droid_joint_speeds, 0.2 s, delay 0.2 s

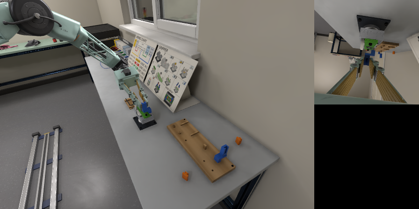R joints -34 79 57 -55 100 -36, 873 233 131, 2 -96 -27, 100 2 1, 21. Torso joints 167. Base. Camera 695 -369 557, 32 75 -58, 89 -44 -8

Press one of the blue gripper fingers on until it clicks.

[0.00, 0.02, -0.02, 0.00, 0.00, 0.00, 0.93, 0.000, 0.000, 0.000, 0.00]
